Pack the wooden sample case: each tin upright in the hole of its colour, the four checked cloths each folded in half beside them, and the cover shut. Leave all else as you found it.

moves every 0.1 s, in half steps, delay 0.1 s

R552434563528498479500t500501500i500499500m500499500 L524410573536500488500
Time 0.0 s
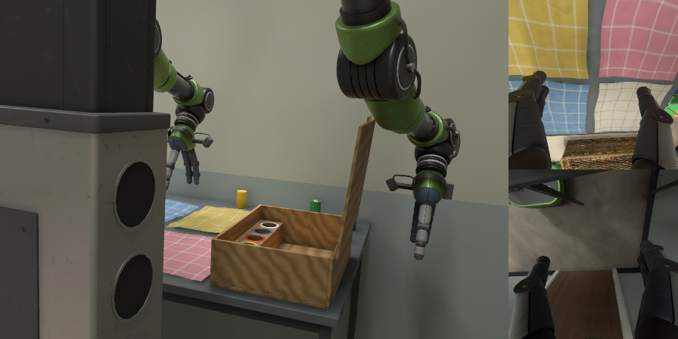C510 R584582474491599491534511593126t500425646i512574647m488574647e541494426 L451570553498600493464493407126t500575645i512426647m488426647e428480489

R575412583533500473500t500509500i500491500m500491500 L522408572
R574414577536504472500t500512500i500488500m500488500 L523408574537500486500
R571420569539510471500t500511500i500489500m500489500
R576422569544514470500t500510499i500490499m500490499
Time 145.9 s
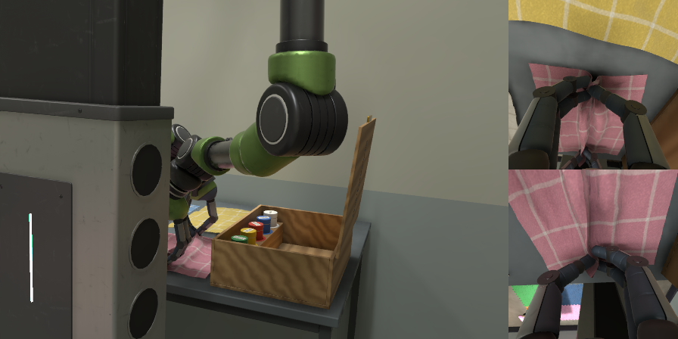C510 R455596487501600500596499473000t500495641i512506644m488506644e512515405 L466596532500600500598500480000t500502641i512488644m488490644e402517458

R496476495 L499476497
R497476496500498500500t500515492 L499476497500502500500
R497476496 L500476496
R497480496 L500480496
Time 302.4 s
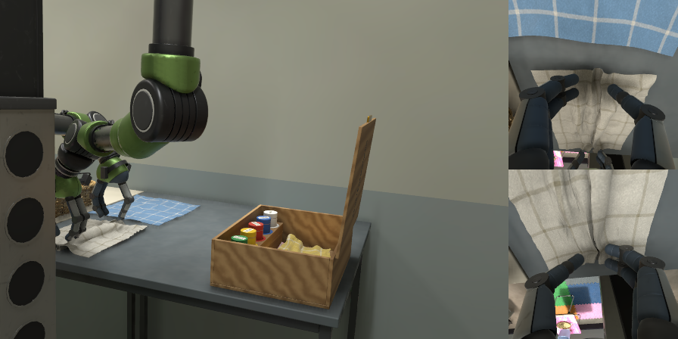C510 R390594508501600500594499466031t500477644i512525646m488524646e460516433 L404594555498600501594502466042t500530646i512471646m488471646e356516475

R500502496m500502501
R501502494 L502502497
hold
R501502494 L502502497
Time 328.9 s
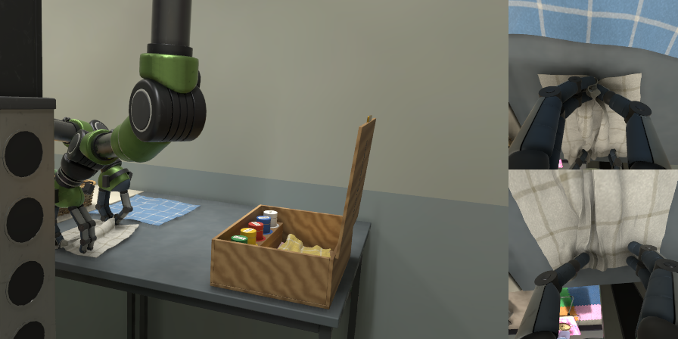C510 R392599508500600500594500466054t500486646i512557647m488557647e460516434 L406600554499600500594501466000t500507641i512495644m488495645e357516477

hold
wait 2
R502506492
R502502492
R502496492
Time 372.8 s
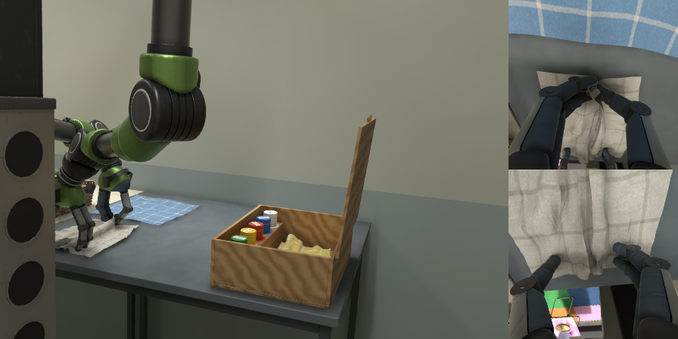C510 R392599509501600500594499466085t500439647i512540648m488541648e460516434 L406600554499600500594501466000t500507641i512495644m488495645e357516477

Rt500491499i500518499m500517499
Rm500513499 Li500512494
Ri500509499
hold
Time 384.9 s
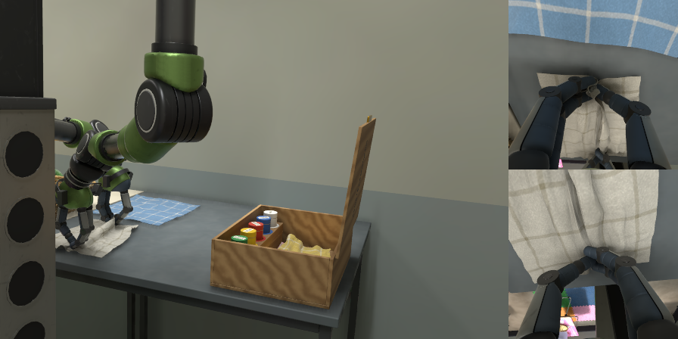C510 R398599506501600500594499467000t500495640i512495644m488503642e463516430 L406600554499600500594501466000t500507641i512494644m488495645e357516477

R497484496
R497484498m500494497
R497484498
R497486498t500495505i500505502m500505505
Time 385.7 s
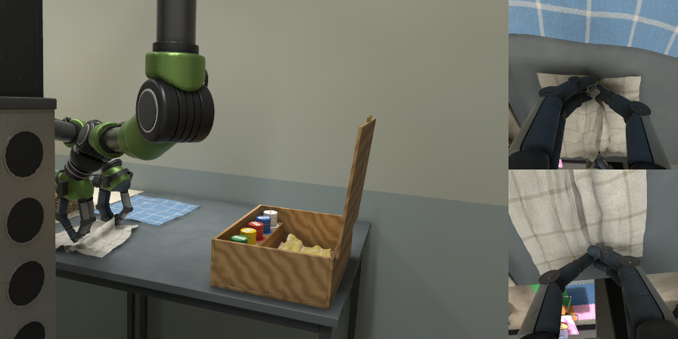C510 R398594507501600500594499466000t500492645i512503646m488507646e463516429 L406600554499600500594501466000t500507641i512494644m488495645e357516477

Rt500511494i500491496m500491496
Rt500519489i500484492m500485492
Rt500519489i500484492m500485492
R497500496500500500500t500511494i500490495m500492496 L499498497
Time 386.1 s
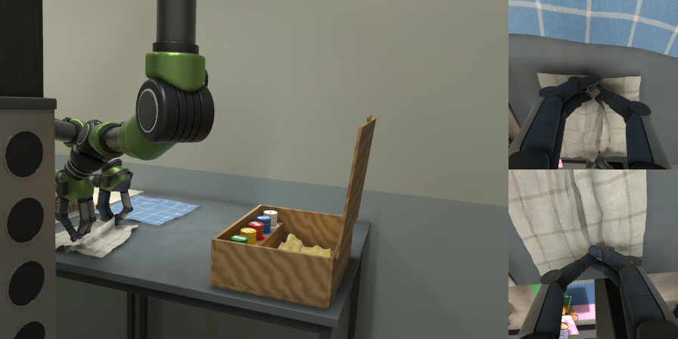C510 R398594507501600500594499466000t500497643i512501645m488502644e463516429 L406600554499600500594501466000t500507641i512494644m488495645e357516477

Rt500504498i500496498m500497499
Rt500497501i500501500m500502501
Rt500497501i500501500m500503501
R498502495 Lt500485492
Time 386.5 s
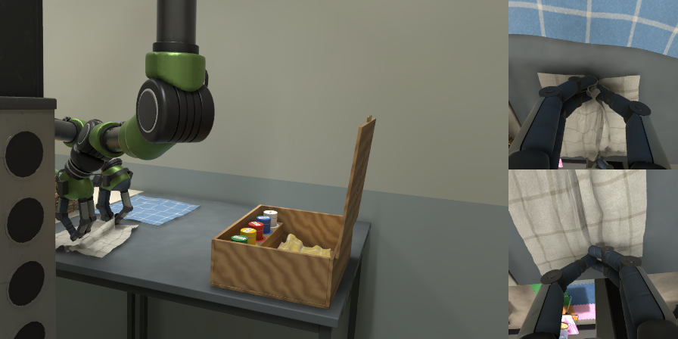C510 R398594507501600500594499467000t500495644i512502646m488503645e463516429 L406599554499600500594501466000t500507641i512494644m488495645e357516477

Rt500497501i500503501m500504501
Rt500488502i500513502m500512502
Rt500480501i500522501m500521501
Rt500477500i500524500m500521500
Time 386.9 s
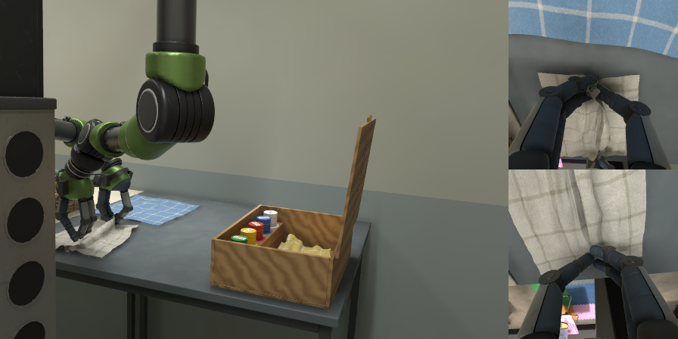C510 R398594507501600500594499467006t500487645i512509647m488511647e463516429 L406599554499600500594501466000t500507641i512494644m488495645e357516477

Rt500485500i500518500m500516500
Ri500510500m500508500
Ri500503500
Ri500501500
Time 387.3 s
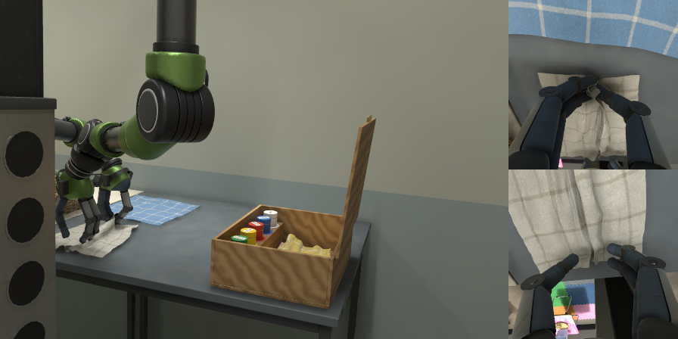C510 R398594507501600500594499467043t500469645i512530647m488529647e463516429 L406599554499600500594501466000t500507641i512494644m488495645e357516477

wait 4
R497504496500498500500t500497500i500503500m500503500
R496506495500496500500
R496508495501492498500t500498500
R494512494501490498500i500501500
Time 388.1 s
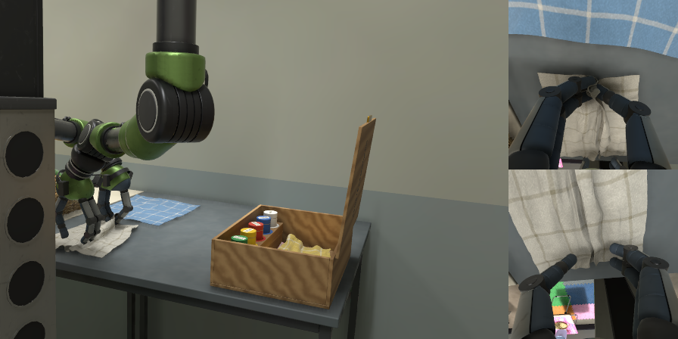C510 R398594507501600500595499469048t500467645i512532647m488532647e463516429 L406599554499600500594501466000t500507641i512494644m488495645e357516477

R494514494501488498500
R496514495500488500500
R496514495500488500500
R496514495500488500500
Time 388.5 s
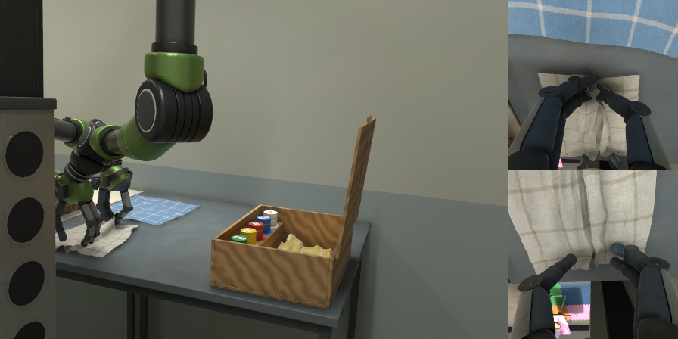C510 R397596507501600500597499475049t500467645i512532647m488532647e462516430 L406599554499600500594501466000t500507641i512494644m488495645e357516477

R497512494501490498500
R497510494499492497500
hold
hold
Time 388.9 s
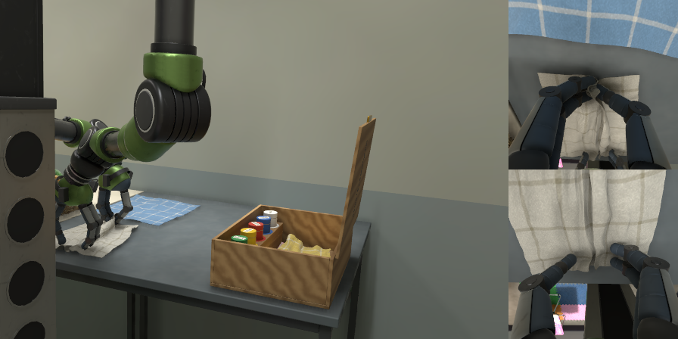C510 R397598506501600500598499480049t500467645i512532647m488532647e462516431 L406599554499600500594501466000t500507641i512494644m488495645e357516477

R497502496500500500500
R497502496
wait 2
R498508495
R497512496
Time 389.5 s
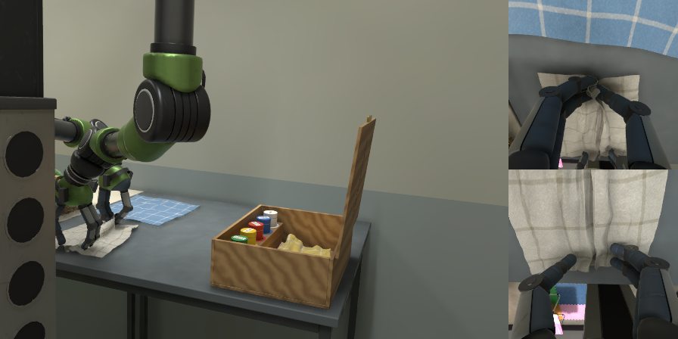C510 R397598507501600500598499480049t500467645i512532647m488532647e462516431 L406599554499600500594501466000t500507641i512494644m488495645e357516477

R497516496
R497514496
R497512496
hold
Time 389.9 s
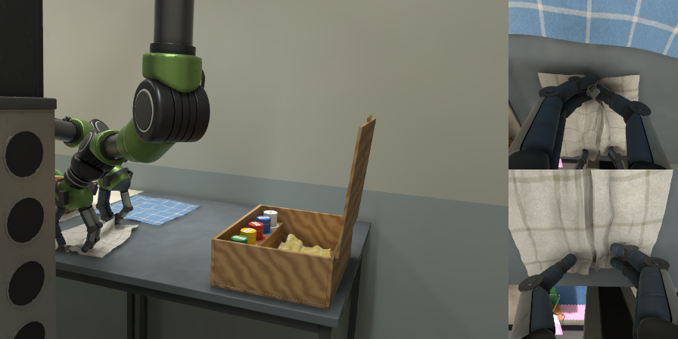C510 R397599507501600500598499480049t500467645i512533647m488533647e461516432 L406599554499600500594501466000t500507641i512494644m488495645e357516477

hold
hold
Rt500479500i500518500m500518500
Rt500473499
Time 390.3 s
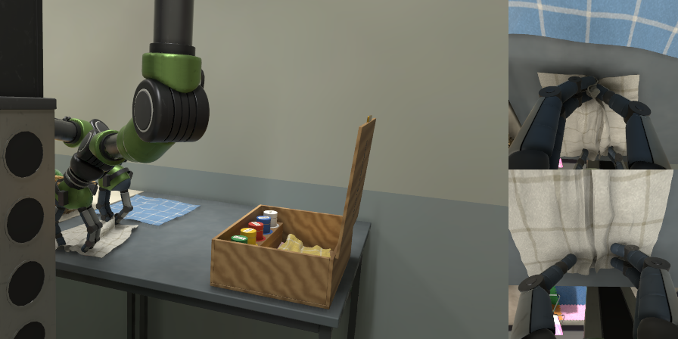C510 R397599507501600500598499480053t500464645i512534647m488534646e461516432 L406599554499600500594501466000t500507641i512494644m488495645e357516477

Rt500473498i500518500m500518500
Rt500477496i500514500m500514500
Rt500496500
Rt500505501i500508500
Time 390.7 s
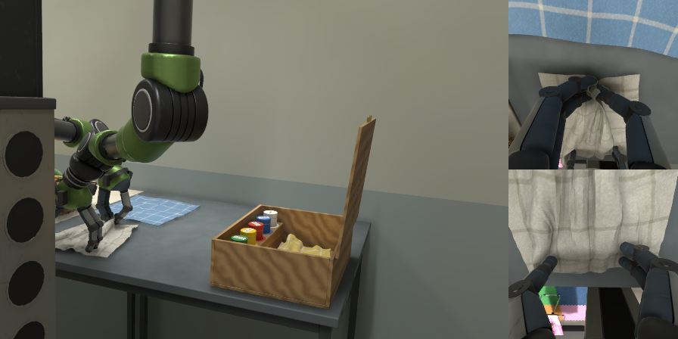C510 R396600507501600500598499480096t500434643i512548647m488547647e461516432 L406599554499600500594501466000t500507641i512494644m488495645e357516477

Rt500510502 L500502496
hold
hold
hold
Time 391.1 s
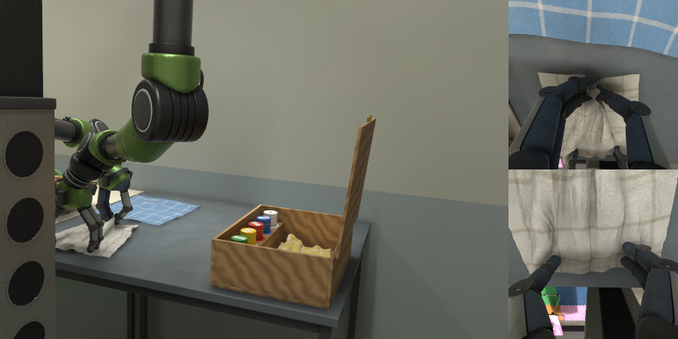C510 R396600507501600500598499480089t500443645i512550647m488549647e461516432 L406599554499600500594501466000t500507641i512494644m488495645e357516477

hold
Rt500509500i500492499m500491500
Rt500513500i500489499m500488500
Rt500513500i500488500m500488500
Rt500513500i500488500m500499500
Rt500513500i500495500
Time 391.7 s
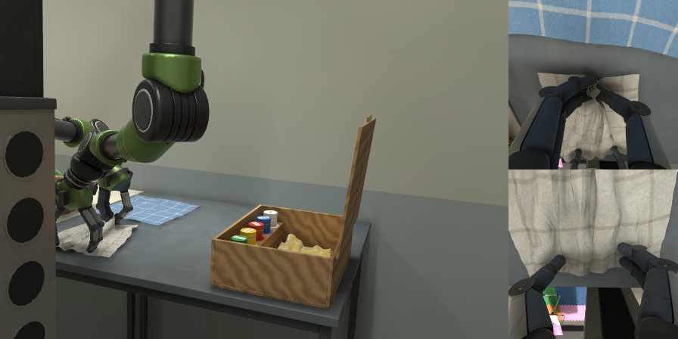C510 R397600507501600500598499480073t500453645i512540646m488546646e461516432 L406599554499600500594501466000t500507641i512494644m488495645e357516477

Rt500513500i500495500m500501500
Rt500505500i500495500
Rt500499500
hold
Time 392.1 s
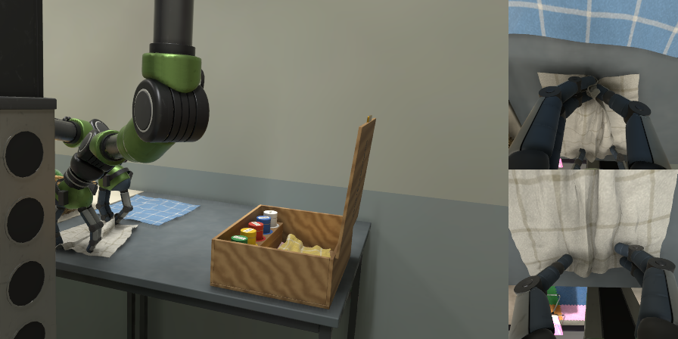C510 R397600507501600500598499480065t500460645i512538647m488547646e461516432 L406599554499600500594501466000t500507641i512494644m488495645e357516477

hold
R499508493i500495500
Rt500500501i500499500m500499500
Rt500511499i500493499m500492500
Rt500521496i500485497m500484499
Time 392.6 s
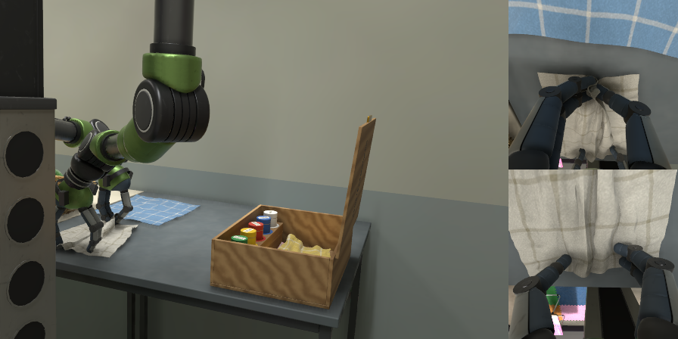C510 R397599507501600500598499480064t500460645i512537646m488545646e461516432 L406599554499600500594501466000t500507641i512494644m488495645e357516477

Rt500529493i500478496m500477498
Rt500524493i500480496m500475497
Rt500513497m500476497
Rt500503501i500494500m500484498
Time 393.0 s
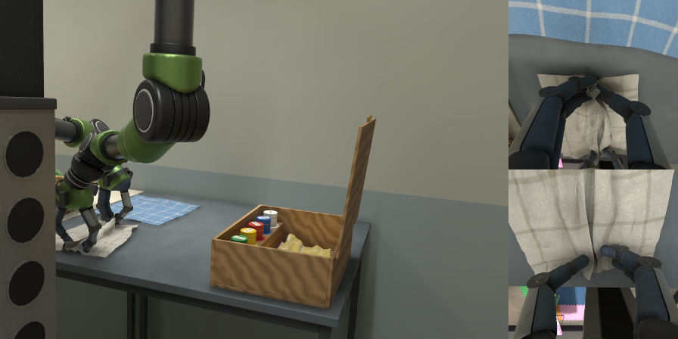C510 R397600506502600500598498481015t500489638i512514642m488527645e461516432 L406599554499600500594501466000t500507641i512494644m488495645e357516477

Rt500497504i500499502m500493500
Rt500495504i500501503m500498501
Rt500496503i500502502m500500501
Rt500497502m500500501
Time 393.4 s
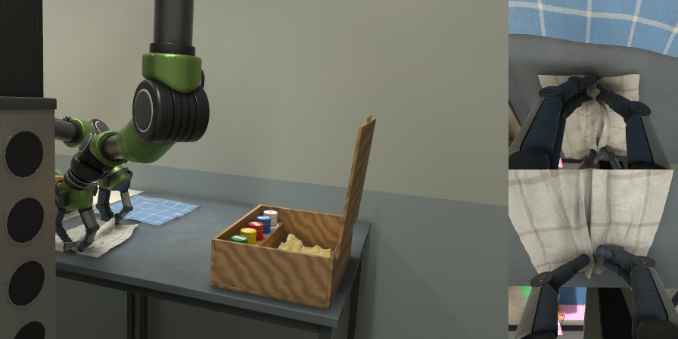C510 R397600507501600500598499480016t500485643i512513645m488523645e461516432 L406599554499600500594501466000t500507641i512494644m488495645e357516477

Rt500497501i500502501
Rt500497502m500501502
Rt500497502i500503502
R498500495t500497501
R498496495t500498501i500502501
R500490496
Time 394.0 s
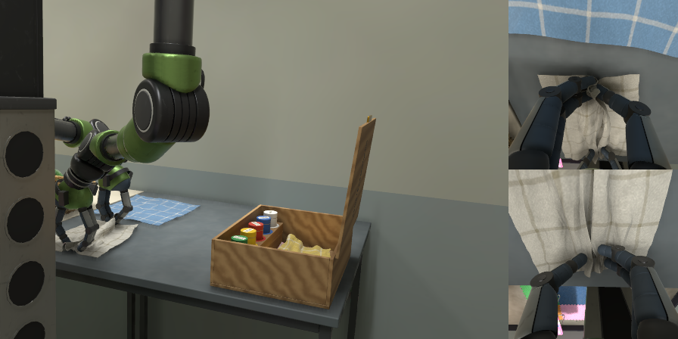C510 R397599507501600500598499480020t500482645i512515646m488523646e461516432 L406599554499600500594501466000t500507641i512494644m488495645e357516477

R501484494
R503478495
R504480493t500490500i500511500m500503500
R501486494t500485500i500516500m500508500
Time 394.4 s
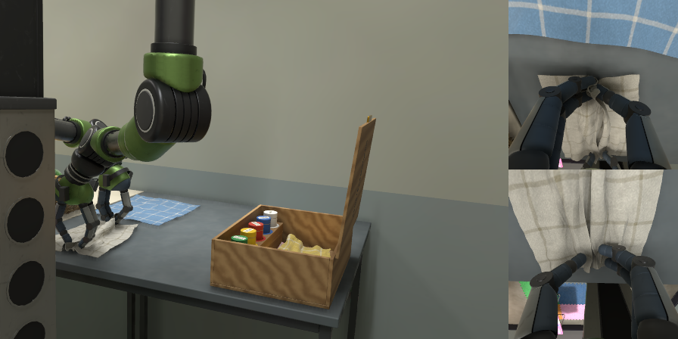C510 R398596506501600500598499480025t500479645i512518646m488524647e462516430 L406599554499600500594501466000t500507641i512494644m488495645e357516477

hold
hold
Rt500498500
R498502495
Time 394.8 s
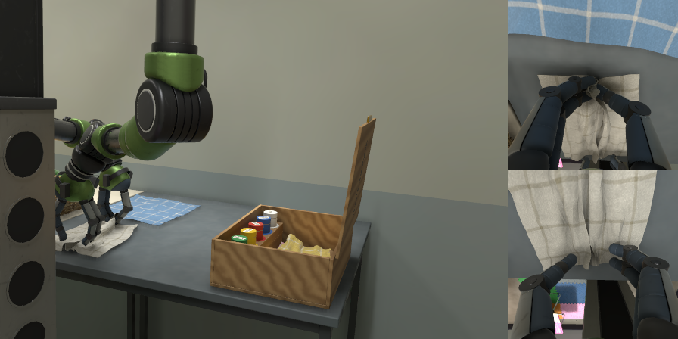C510 R398595506501600500598499480048t500467645i512532646m488532647e463516430 L406599554499600500594501466000t500507641i512494644m488495645e357516477

hold
Rt500502500i500499500m500498500
Rt500510498i500492499m500492499
Rt500503500i500498500m500498500
Rt500511497i500491498m500491498
Rt500498501i500500501m500501500
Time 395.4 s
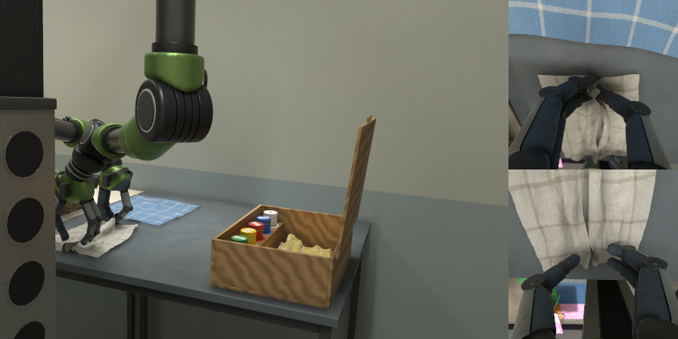C510 R398595506501600500598499480038t500473644i512528646m488527646e463516430 L406599554499600500594501466000t500507641i512494644m488495645e357516477

R497502496i500501501
hold
hold
hold
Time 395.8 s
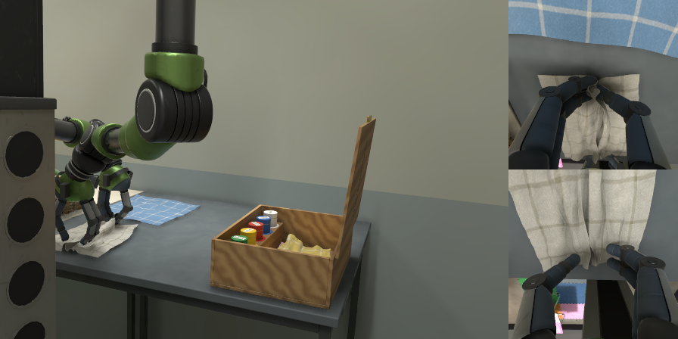C510 R398595506501600500598499480039t500471645i512527647m488528646e463516430 L406599554499600500594501466000t500507641i512494644m488495645e357516477

R497504496t500498500i500503500m500502500
R497506496
R497510496t500498500i500502500
R497512496
R497512496
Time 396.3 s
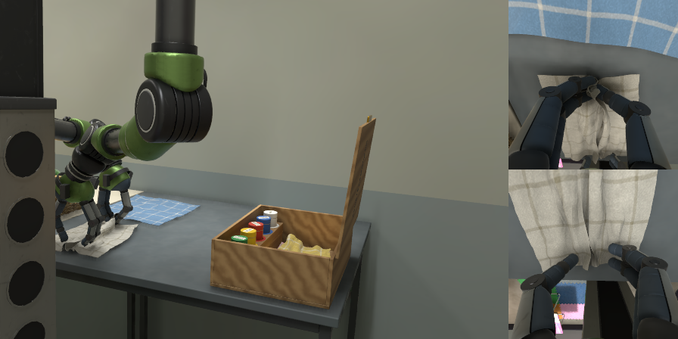C510 R398596506501600500598499481043t500469645i512530647m488529646e462516430 L406599554499600500594501466000t500507641i512494644m488495645e357516477

R497512496
R498512495
R498510495
hold
